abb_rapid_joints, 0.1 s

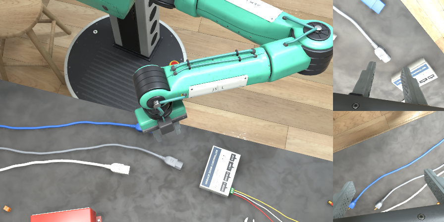R joints 110 31 -85 107 -69 99 -101, 494 -83 230, 0 0 -100, 0 100 0, 110. L joints 137 77 -125 131 93 -99 95, 420 408 136, 8 22 -97, -72 69 10, 41. Torso joints 487. Camera 700 534 1086, -33 -15 -93, -43 90 0
T_ROB_R: MoveAbsJ [110.2,30.8,-84.6,107.0,-68.6,99.4,-101.1], vmax, fine, tool0;
T_ROB_R: g_MoveTo 110.0;
T_ROB_L: MoveAbsJ [137.3,76.8,-124.7,130.6,92.8,-99.2,95.4], vmax, fine, tool0;
T_ROB_L: g_MoveTo 40.5;
Set_torso [487.5];

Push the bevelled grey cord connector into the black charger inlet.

T_ROB_R: MoveAbsJ [110.2,32.6,-84.6,107.8,-68.5,99.9,-102.1], vmax, fine, tool0;
T_ROB_L: MoveAbsJ [135.8,74.4,-127.2,130.5,89.7,-97.8,106.2], vmax, fine, tool0;
